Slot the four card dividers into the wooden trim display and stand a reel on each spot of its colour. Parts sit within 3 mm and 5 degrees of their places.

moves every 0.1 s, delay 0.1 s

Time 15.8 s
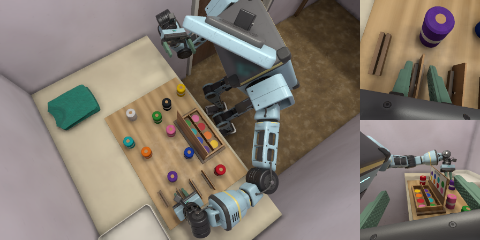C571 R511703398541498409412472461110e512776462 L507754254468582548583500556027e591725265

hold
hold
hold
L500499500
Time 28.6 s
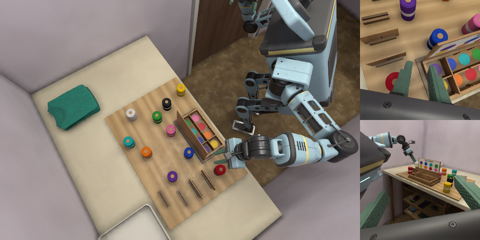C571 R582703466475498403407472524110e623776514 L544727286443582501502500600027e650696293

L490498480500518499500
L488499481500518500500
L486501482499518500500
L485502483499518499500
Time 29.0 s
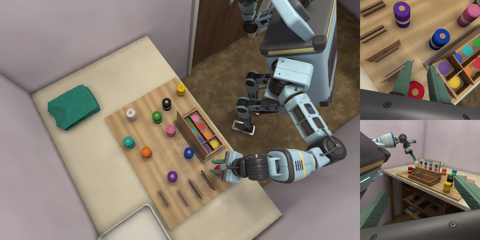C571 R582703466475498403407472524110e623776514 L540726277446583516529500596027e640700289

L485503484499518499500
L484505485499518500500
L484507486499517500500
L483508487499517500500
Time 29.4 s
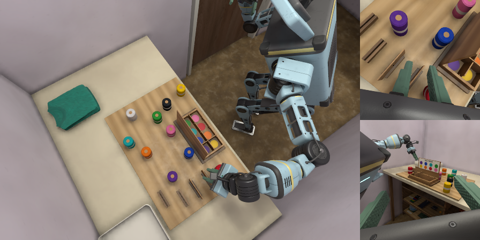C571 R582703466475498403407472524110e623776514 L533728270453583530554500584027e624702286

L483510488499518499500
L484512489499518499500
L485515491499516500500
L485519492499514500500
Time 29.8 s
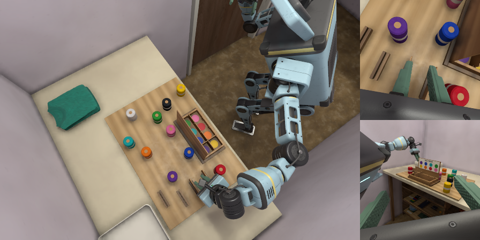C571 R582703466475498403407472524110e623776514 L526733265464584541575500566027e604703287

L488519493499510500500
L493516496499505500500
L498510498
L500504499500500500500
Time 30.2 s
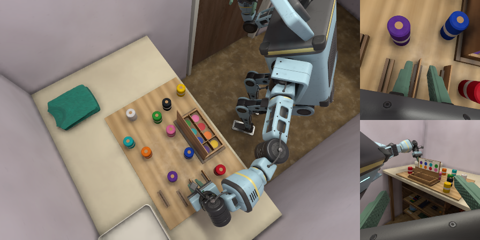C571 R582703466475498403407472524110e623776514 L521741262469584544583501556027e595705290

hold
hold
L500504500
L500508501
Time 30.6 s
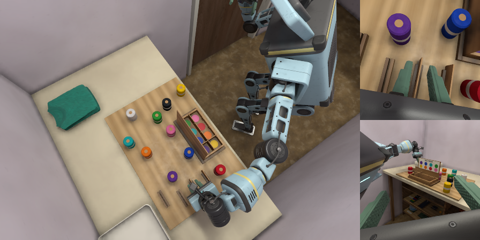C571 R582703466475498403407472524110e623776514 L521741262469584544583501556027e595705290

L501514503
L501520504
L501521503
L500518501
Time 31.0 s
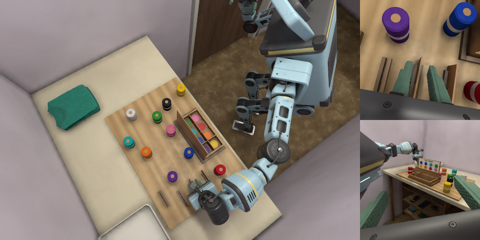C571 R582703466475498403407472524110e623776514 L522749263469584544583500556027e598706289

L501513499
L500508500
hold
L500501500
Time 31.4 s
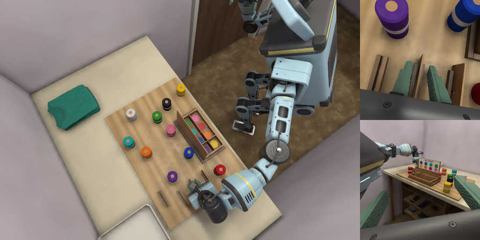C571 R582703466475498403407472524110e623776514 L522754264469584544583500556027e598706289

hold
hold
L500500500500500500474
hold
hold
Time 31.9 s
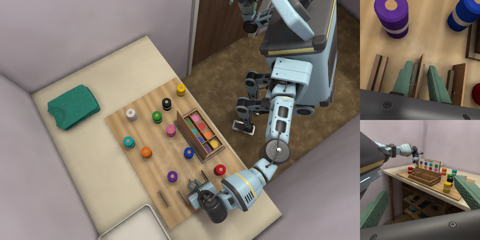C571 R582703466475498403407472524110e623776514 L522754263469584544583501556019e598706289

hold
L500498500
L500493500
L501487500
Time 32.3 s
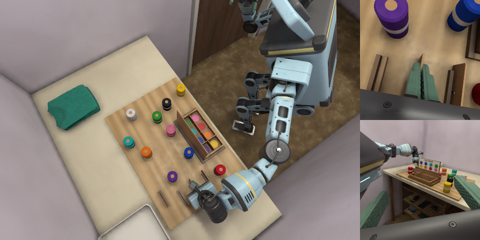C571 R582703466475498403407472524110e623776514 L522753264469584544583501556002e598706289

L504476502
L508466505500498500500e516496497
L516466509500492500500
L522471512500487500500
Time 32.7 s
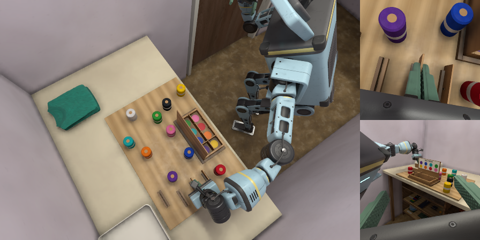C571 R582703466475498403407472524110e623776515 L524741265468584543581501559002e606703287

L523478514500484500500
L521484515501483500500
L520487516501483500500
L521488516501482500500e542494504
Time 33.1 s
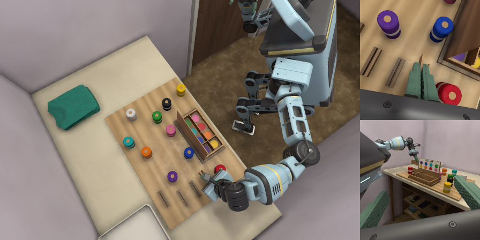C571 R582703466475498403407472524110e623776515 L534732271458585534564501577002e628699287

L521489517501482500500
L520491519500483500500
L518492521500483500500
L515492522501482500500
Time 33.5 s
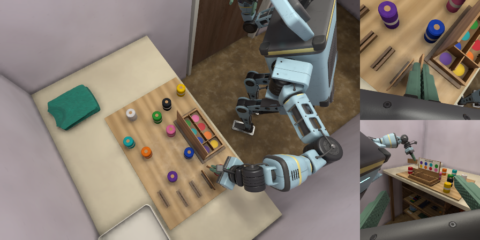C571 R582703465475498403407472524110e623776515 L543728280451584521541501591002e645694291

L512493524501482500500e525487511
L508495526500483500500e520492509
L503496528500483500500e510501504
L497498528501482500500e500507498
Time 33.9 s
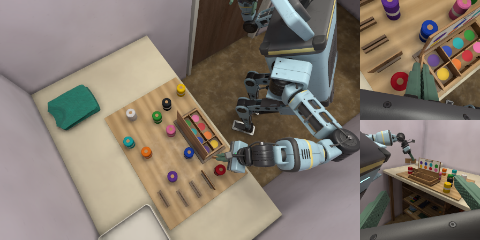C571 R582703466475498403407472524110e623776515 L547725291446584507515501599002e653691295

L491500526501482500500e490508494
L487501525501482500500e482498494
L485502525500482500500e477488495
L483502524500482500500e472484495
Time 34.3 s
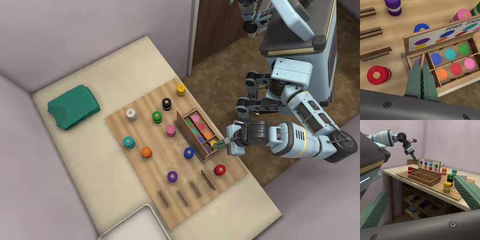C571 R582703465475498403407472524110e623776515 L543725303446584493488500599002e646690293

L482505522501482500500
L481507520501482500500
L480509520500482501500e458485498
L480512519500483501500e454490500
